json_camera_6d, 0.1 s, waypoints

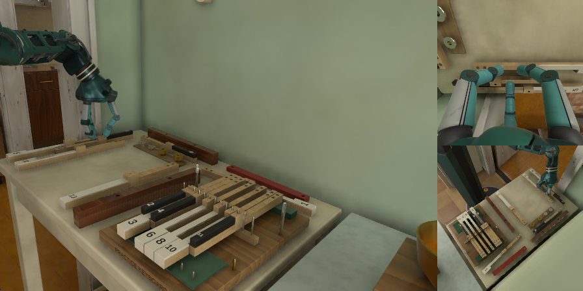R -347 -39 947, -6 94 33, -95 5 -31, 30, tips 0 -23 153, 20 12 153, -20 12 153. Base. Camera 358, 6 -94 -33
{"arm": {"position": [-0.347, -0.039, 0.947], "rotation": [0.311, 0.333, -0.890, -0.948, 0.046, -0.314], "gripper": 0.030, "thumb": [0.000, -0.023, 0.153], "index": [0.020, 0.012, 0.153], "middle": [-0.020, 0.012, 0.153]}, "base": [0.000, 0.000, 0.000]}

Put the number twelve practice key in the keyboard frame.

{"arm": {"position": [-0.343, -0.022, 0.953], "rotation": [0.310, 0.330, -0.892, -0.949, 0.045, -0.313], "gripper": 0.030, "thumb": [0.000, -0.023, 0.153], "index": [0.021, 0.012, 0.153], "middle": [-0.019, 0.011, 0.152]}, "base": [0.000, 0.000, 0.001]}
